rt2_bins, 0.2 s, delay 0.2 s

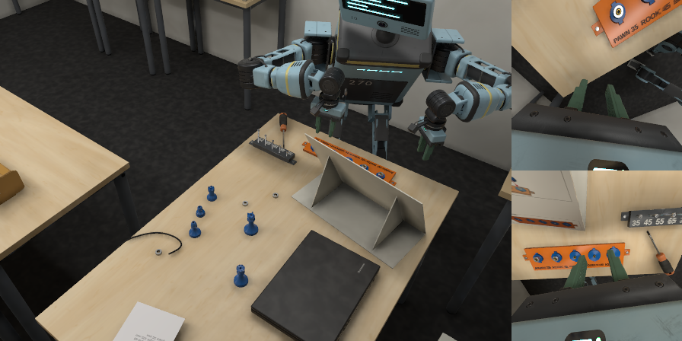R 456 -198 901, 0 0 -100, -35 -94 0, 38. L 488 153 863, 0 0 -100, -97 -26 0, 34. Base. Camera 1732 -305 1898, -72 -8 -69, -11 99 0

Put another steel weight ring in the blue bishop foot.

0 137 97 145 127 129 165 167 128 128 128 128 128 128 175 128 128 128
